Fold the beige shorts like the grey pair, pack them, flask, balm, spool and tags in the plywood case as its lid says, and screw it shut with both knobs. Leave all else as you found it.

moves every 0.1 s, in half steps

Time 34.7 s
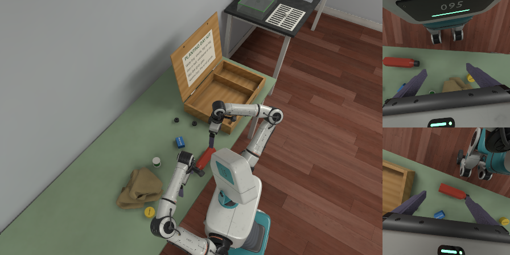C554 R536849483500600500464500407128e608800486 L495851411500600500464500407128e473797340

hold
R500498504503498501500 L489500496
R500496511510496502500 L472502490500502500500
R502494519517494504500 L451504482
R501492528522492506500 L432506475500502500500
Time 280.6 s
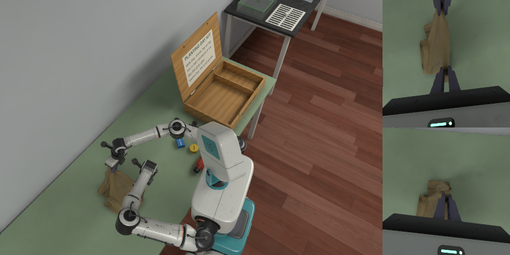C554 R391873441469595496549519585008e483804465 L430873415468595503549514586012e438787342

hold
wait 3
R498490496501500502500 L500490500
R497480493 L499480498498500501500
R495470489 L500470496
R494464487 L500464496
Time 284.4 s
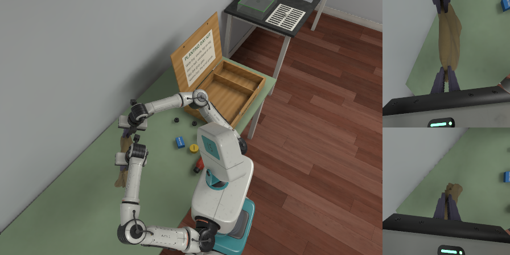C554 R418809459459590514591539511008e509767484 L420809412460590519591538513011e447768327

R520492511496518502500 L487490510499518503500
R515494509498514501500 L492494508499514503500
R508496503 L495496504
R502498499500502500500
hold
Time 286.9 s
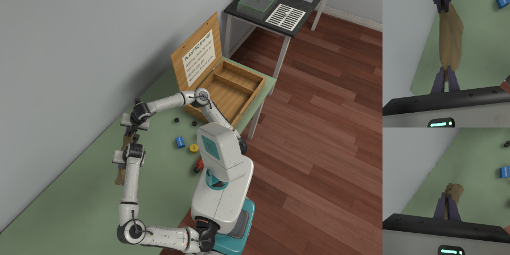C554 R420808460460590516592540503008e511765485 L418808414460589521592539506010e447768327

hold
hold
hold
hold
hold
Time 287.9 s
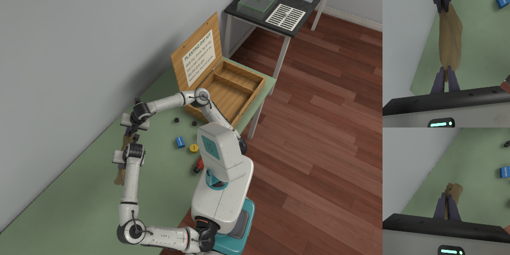C554 R420808460460590516592540503008e511765485 L418808414460589521592539506010e447768327

hold
hold
hold
hold
hold
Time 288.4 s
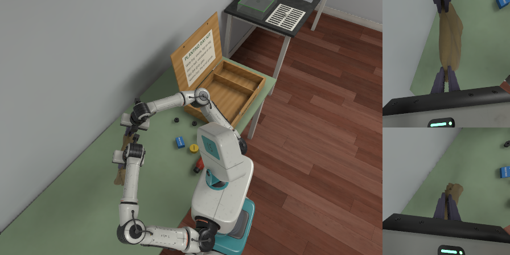C554 R420808460460590516592540503008e511765485 L418808414460589521592539506010e447768327

hold
hold
hold
hold
hold
B499500498
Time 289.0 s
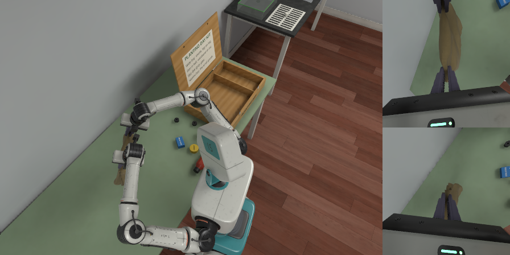C554 R420808460460590516592540503008e511765485 L418808414460589521592539506010e447768327

B496500489
B491500476
R503498503 B486500462
R506498504 L505498502 B482501451
B479501442
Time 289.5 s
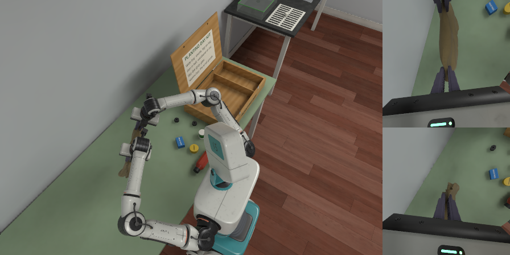C554 R435808472462590520591540493008e528765486 L428808426463589526592539496010e447768336

B476502435
B474502430
L502498499 B473502427
R502498499 B474502428
L500498500500502500500 B475502431
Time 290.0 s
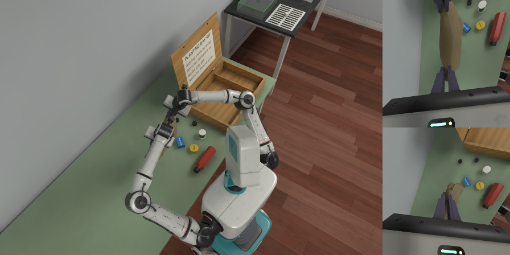C554 R476808491469590529586540469008e569765480 L457808448471589534587539471010e450768357

B477501436
B480501444
B483501454
L497500499 B487500465
R497500499 B492500477
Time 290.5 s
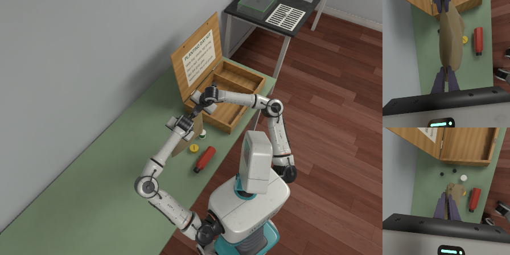C554 R508808498475590535578540452008e598765468 L481808460479589540579539454010e457768372

L497500499 B497500490
R496500500 B500500495
B500500490
L500500500 B500500480
B500500471
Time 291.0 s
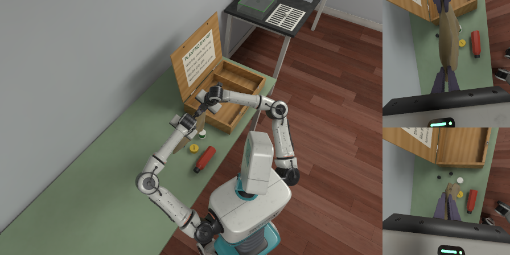C554 R515808500477590536576540448008e603765466 L486808463481589541577539450010e457769377

L503498501501500502495 B500500464
R501500502 B500500456
R503498501 L502500499500500500500 B500500449
B500500442
B500500437
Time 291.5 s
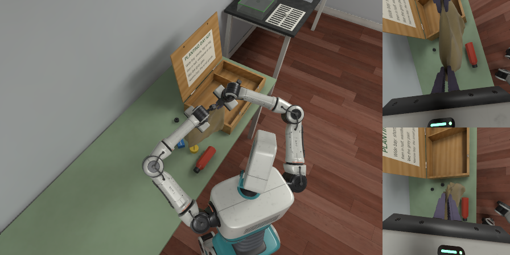C554 R537808507483590539567540437008e621765458 L503808475488589543568539438009e462769397

L502498499 B500500432
R502500499 B500500428
L502498499 B500500425
B500500422
B500500421
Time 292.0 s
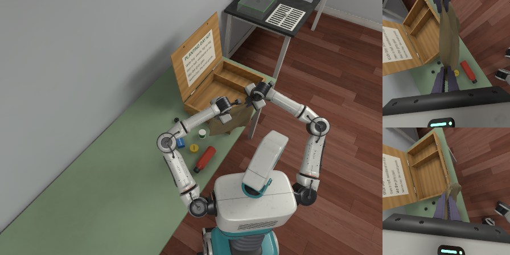C554 R579808511494590543547540421008e646765440 L537808490500589545549539422008e476768426

B500500420
B500500421
B500500422
B500500424
B500500428
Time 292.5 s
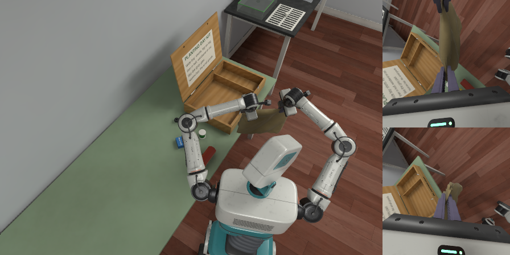C554 R627808499509590542518540410008e666765413 L581808493515589542520539410008e500768451

B500500432
B500500436
B500500442
B500500449
R498498501 B500500456
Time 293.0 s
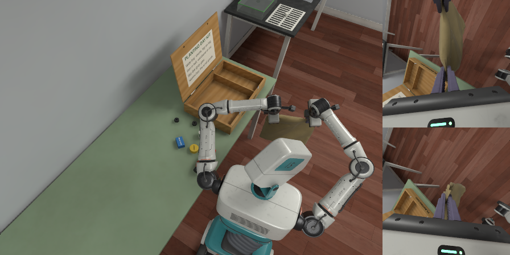C554 R658808482518590539496540408008e676765389 L612808487524589538498539408008e523768465

B500500463
L498498501 B500500470
B500500478
L496500502 B500500487
R496498502
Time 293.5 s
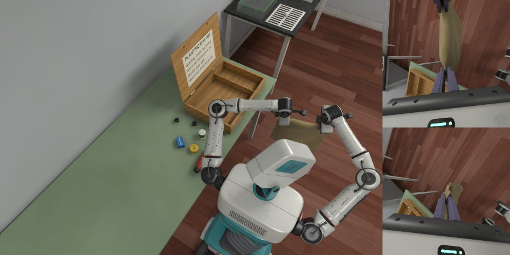C554 R670808472522590537487540409008e678765378 L624808482528589535489539409008e534768470

B505500500
B515500501
B525500500
B534500500
B542500500
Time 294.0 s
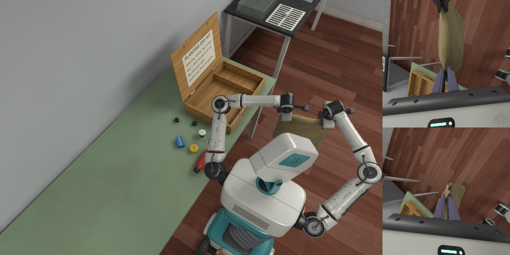C554 R675808480523590537487540409008e683765387 L629808490528589535489539409008e539769478

B549500500
L501500502 B555500500
B560500501
B563500501
B566500500
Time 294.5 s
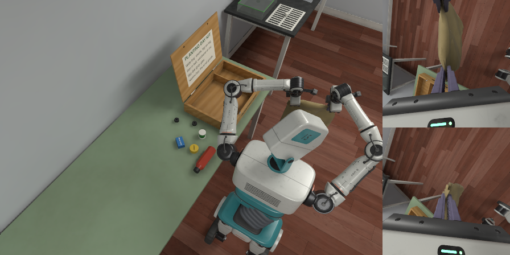C554 R692808507522590537487540409008e700765413 L646808517528589535489539409008e556769505

B567500500
B566500500
R500500500 B564500500
B561500501
B556500501
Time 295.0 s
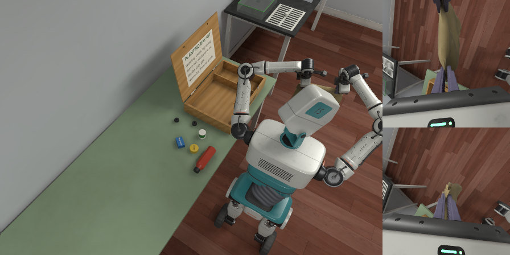C554 R711808538522590536487540409008e719765444 L666808548528589535489539409008e575769535

B550500500
B543500500
B536500500
B527500500
B518500500
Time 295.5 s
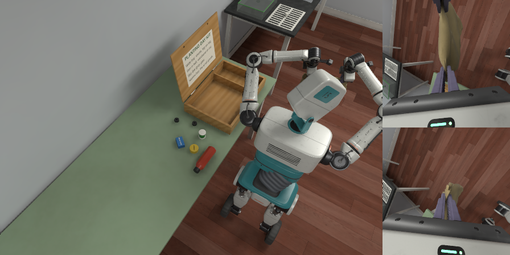C554 R724809558522590536487540409008e731765463 L678808568528589535489539409008e587769555

B508500500
B502500503
B501500509
B502500517
B504500525
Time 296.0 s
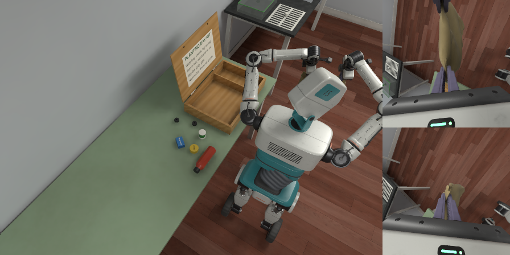C554 R722808562521590537490540409008e732765468 L676808571527589536492539408008e586769556

R498500501 L498500501 B506500533
B507500540
L498500501 B508500546
B509500553
R498498501 L498498501500498500500 B510501559
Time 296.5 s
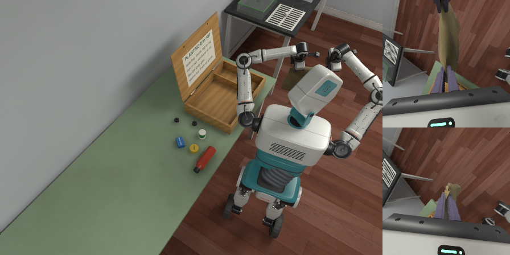C554 R704808580515590540505540408008e730765489 L657808581521589540507539408008e571769551

B511501564
R498500501 B512501568
L497500499 B512501573
B512501576
R497498499 B513501578
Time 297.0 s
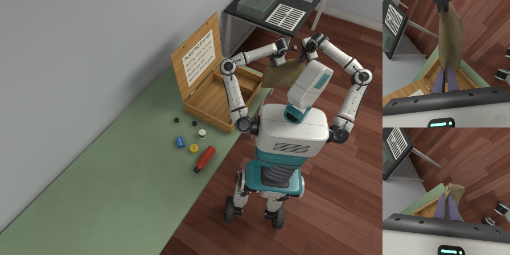C554 R668808602504590542529540413008e717765522 L622808590509589544532539414008e547769539

B513501579
B513501580
R500498500 B513501580
B513501580
B513501578
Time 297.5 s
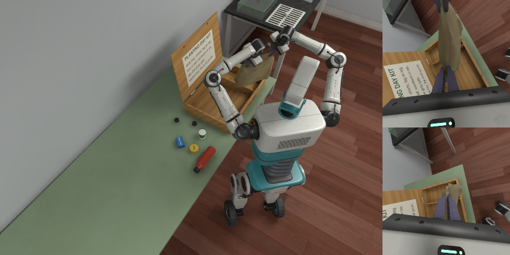C554 R626808614492590542552540424008e693765554 L586808590497589545555539426008e526769517

B513500575
B512500572
B511501568
B511501564
B510501558
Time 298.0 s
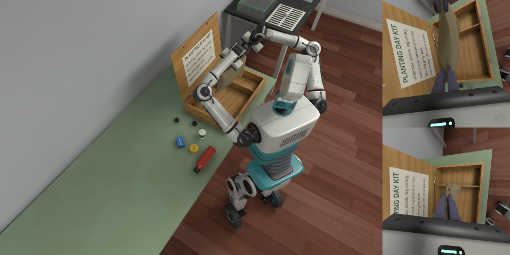C554 R583808614480590538571540442008e664765574 L551808580484589542573539444008e514769494

B509500552
R504498500 L503498501 B507500546
B506500540
B505500532
B504500524
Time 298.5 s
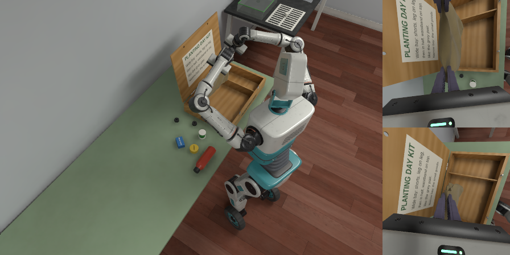C554 R554808607473590533581540457008e645765583 L529808567477589538583539459008e511769478

B503500516
R503500501 L503498501 B502500509
hold
hold
L502500499
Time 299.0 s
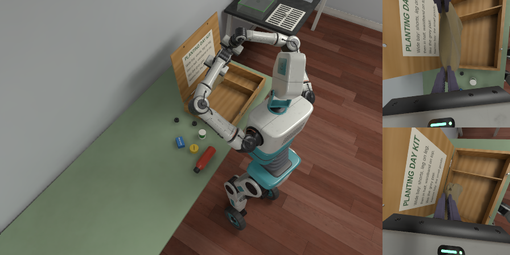C554 R549808606472590533582540459008e641765584 L526808565475589537584539462008e510768475

hold
hold
hold
hold
hold
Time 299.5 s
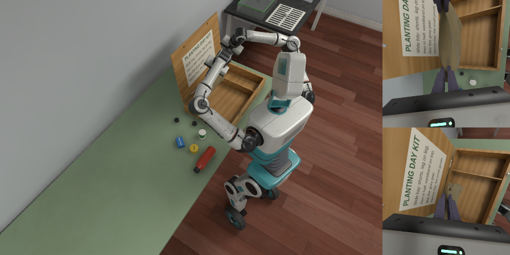C554 R549808606472590533582540459008e641765584 L526808565475589537584539462008e510768475

hold
hold
hold
hold
hold
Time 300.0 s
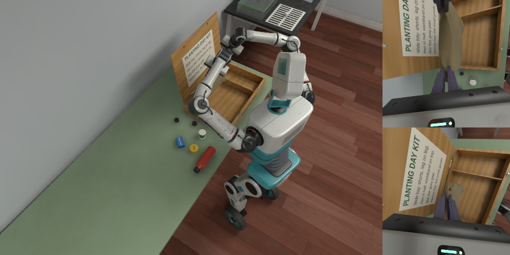C554 R549808605472590533582540459008e641765584 L526808565475589537584539462008e510768475

hold
hold
hold
hold
R499502507 L499500507
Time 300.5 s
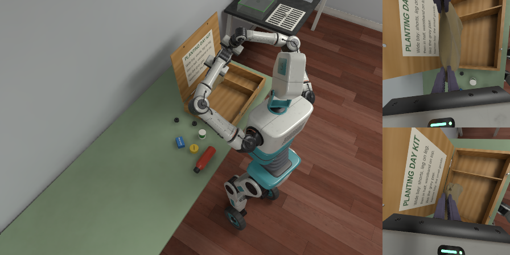C554 R549808605472590533582540459008e641765584 L526808565475589537584539462008e510768475

R497504514 L496504515
R497506523500502500500 L493508525
R495508528 L491510530500502500500
R494514531 L490512533
R492516532501502502500 L489516531501502502500
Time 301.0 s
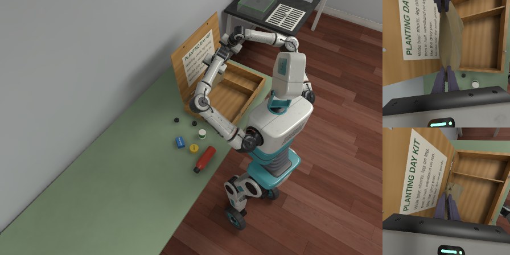C554 R548811612473591533582540459008e639768585 L524811572476590537584539461008e511770480

R493520529 L489520531
R494524527 L488524529503502501500
R493524525500502500500 L489526524
R492526523 L490526522500502500500
R491528519503502501500 L491530519500502500500
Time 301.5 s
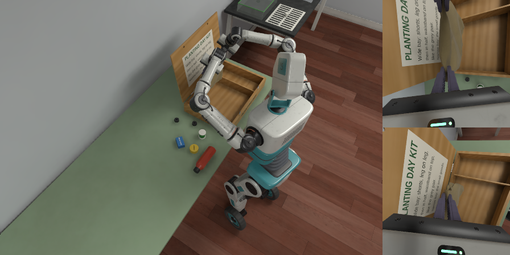C554 R546818619473590533581540457008e637772587 L521818579476589538582539459008e512774485

R492530517 L490530517
R490532511500502500500 L488532512
R490534511 L489534509500502500500
R489540509 L488540507
R490546507 L488546507
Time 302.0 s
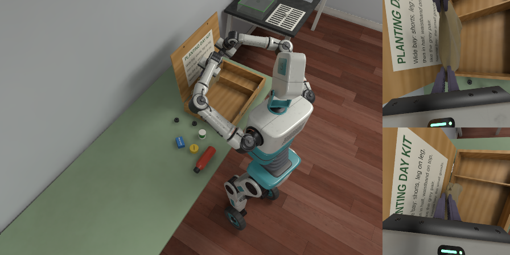C554 R543827623473590534580540456008e635776589 L518828583477589538582540458008e510779487

R489552505 L490552507
R490554507 L489556505
R493554503 L493554503
R496550502 L496548502
R502544499 L502546499
